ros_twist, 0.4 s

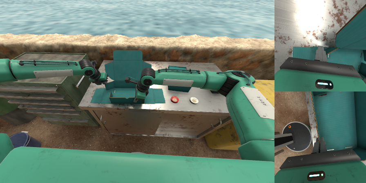R 484 34 945, -1 31 -95, 100 5 1, 2. L 618 264 951, 35 -20 -92, -2 -98 21, 0. Base. Head 3 49. Camera 131 5 1437, 66 3 -75, 5 -100 0

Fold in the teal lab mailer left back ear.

right_twist: {linear: {x: 0.001, y: 0.000, z: -0.001}, angular: {x: 0.00, y: 0.00, z: 0.00}}
right_gripper: {position: 0.000}
left_twist: {linear: {x: -0.063, y: -0.171, z: -0.050}, angular: {x: -0.29, y: -0.08, z: -0.11}}
left_gripper: {position: 0.000}
cmd_vel: {linear: {x: 0.000, y: 0.000}, angular: {z: -0.002}}
head: {pan: 0.00, tilt: 0.00}
